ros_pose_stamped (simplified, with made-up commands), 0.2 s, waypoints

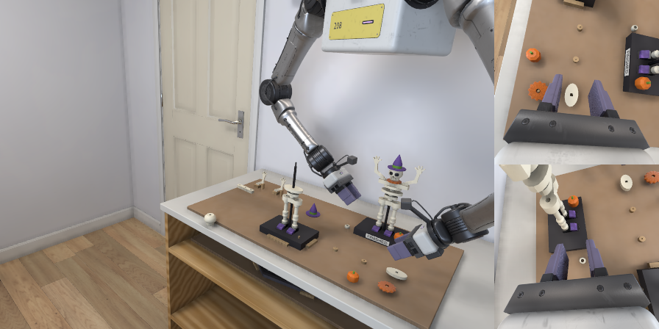R -64 -83 927, -39 68 -61, 87 50 0, 33. L -27 177 899, 35 -62 -70, -87 -49 0, 46. Base. Camera 623 754 1366, -32 -89 -32, -94 32 5
right_pose: {position: {x: -0.0639, y: -0.0835, z: 0.9265}, orientation: {x: -0.449, y: -0.778, z: -0.220, w: 0.380}}
right_gripper: {position: 0.0326}
left_pose: {position: {x: -0.0272, y: 0.1770, z: 0.8994}, orientation: {x: 0.797, y: -0.465, z: 0.331, w: 0.196}}
left_gripper: {position: 0.0456}
base: {forward: 0.0000, left: 0.0000, turn_left: 0.000}

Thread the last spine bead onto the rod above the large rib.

right_pose: {position: {x: -0.0639, y: -0.0835, z: 0.9185}, orientation: {x: -0.449, y: -0.778, z: -0.220, w: 0.380}}
left_pose: {position: {x: -0.0272, y: 0.1770, z: 0.8914}, orientation: {x: 0.797, y: -0.465, z: 0.331, w: 0.196}}
